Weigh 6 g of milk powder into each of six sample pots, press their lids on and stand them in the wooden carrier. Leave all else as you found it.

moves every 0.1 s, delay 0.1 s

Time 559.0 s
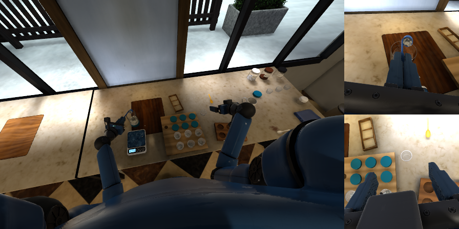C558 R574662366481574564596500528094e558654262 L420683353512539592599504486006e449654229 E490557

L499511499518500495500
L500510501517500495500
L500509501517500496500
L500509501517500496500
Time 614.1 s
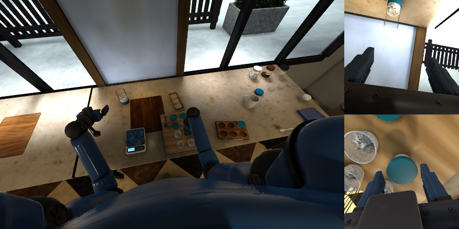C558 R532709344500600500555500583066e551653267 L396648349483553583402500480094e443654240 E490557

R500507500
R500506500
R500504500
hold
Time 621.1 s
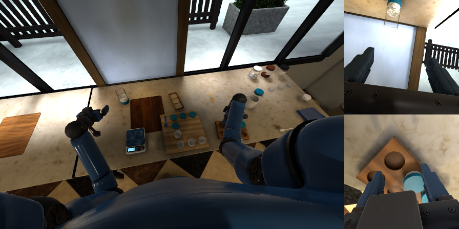C558 R601703366500600500555500583068e570644292 L396648349483553583402500480094e443654240 E490557

R452501512
R452502511
R452502511
R452501512
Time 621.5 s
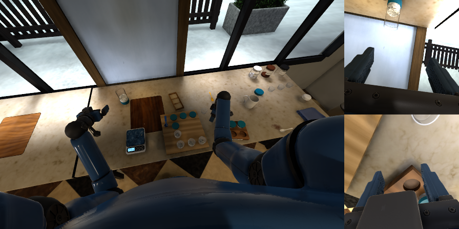C558 R576704372501600500555500583068e563644293 L396648349483553583402500480094e443654240 E490557

R452501512
R451501512
R451501512
R452501512
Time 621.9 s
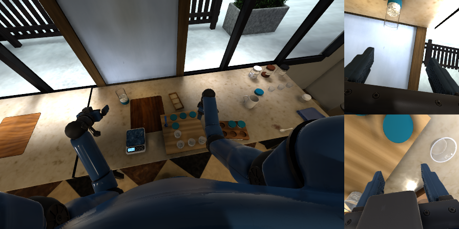C558 R555705377501600500555500583068e555643296 L396648349483553583402500480094e443654240 E490557

R452501512
R453501511
R455501511
R462501509
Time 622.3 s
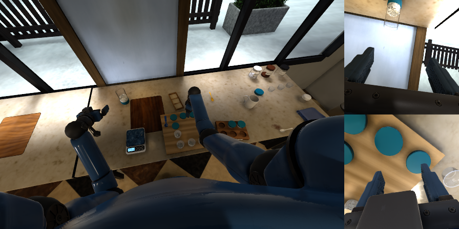C558 R533706381501600500555500583068e547639302 L396648349483553583402500480094e443654240 E490557

R474500506
R486500503
hold
hold
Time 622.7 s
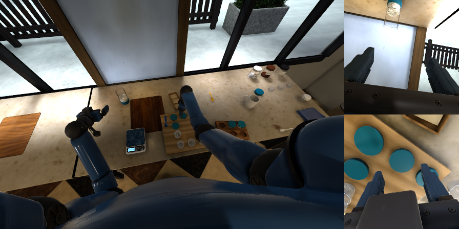C558 R523706383500600500555500583068e542635306 L396648349483553583402500480094e443654240 E490557

hold
R500500500
R499501500
R500507500
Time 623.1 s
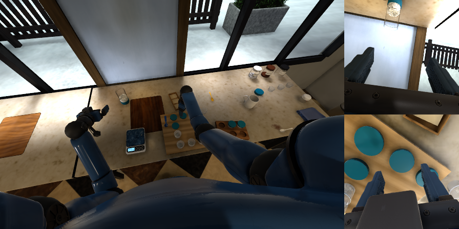C558 R523706384500600500555500583068e541635306 L396648349483553583402500480094e443654240 E490557

R501514500
R501522499
R500527499
R500524500
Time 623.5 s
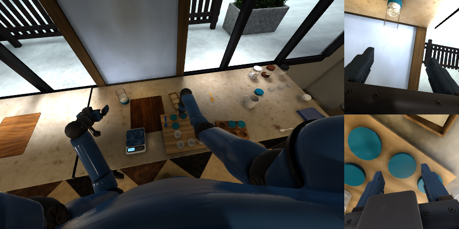C558 R524712383500600500555500583068e541634308 L396648349483553583402500480094e443654240 E490557

R500518500
R500509500
hold
hold
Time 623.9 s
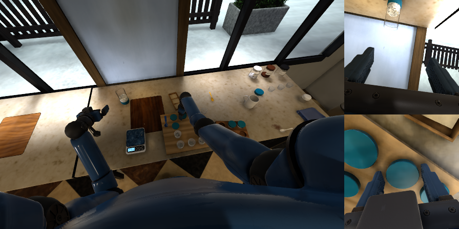C558 R524720383500600500555500583068e540631311 L396648349483553583402500480094e443654240 E490557

hold
R500500500500500500460
R500500500500500500460
R500500500500500500460
R500500500500500500460
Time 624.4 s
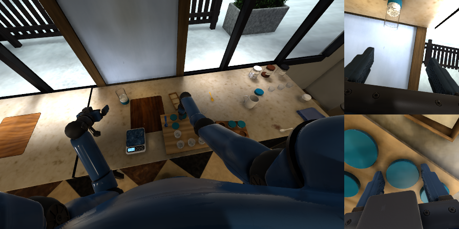C558 R523720383500600500555500583062e540631311 L396648349483553583402500480094e443654240 E490557

R500500500500500500490
R500500500500500500490
R500500500500500500490
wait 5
R500491499
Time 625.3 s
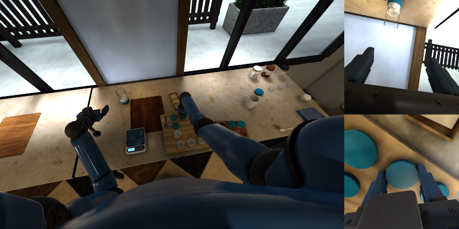C558 R523720383500600500555500583057e540631312 L396648349483553583402500480094e443654240 E490557

R500480499
R498468495
R495461487
R487472471
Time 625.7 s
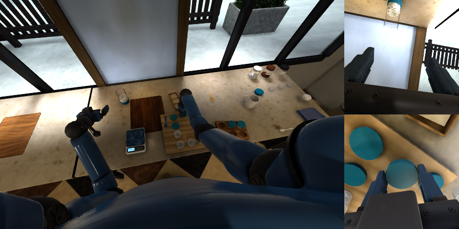C558 R523712382500600500555500583057e541635306 L396648349483553583402500480094e443654239 E490557

R480488457
R477498450
R476500450
R476501450
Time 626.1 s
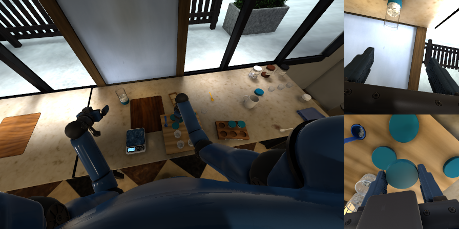C558 R516704366500600501555499583057e541645290 L396648349483553583402500480094e443654240 E490557

R478501454
R484501464
R490500477
R495500489
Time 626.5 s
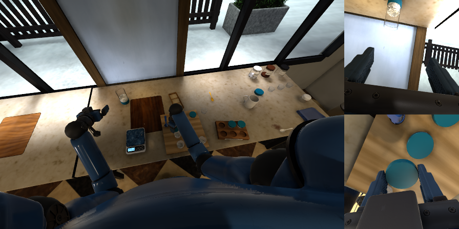C558 R507704346500600500555499583057e543651275 L396648349483553583402500480094e443654240 E490557

hold
hold
hold
R505502497
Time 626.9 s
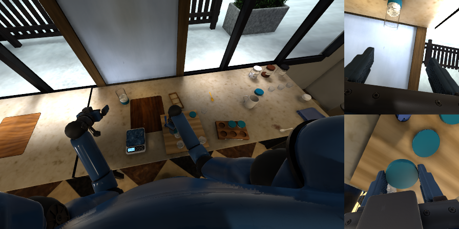C558 R506704344500600500555500583057e543651273 L396648349483553583402500480094e443654240 E490557

R510505493
R513509490
R513512490
R509512494
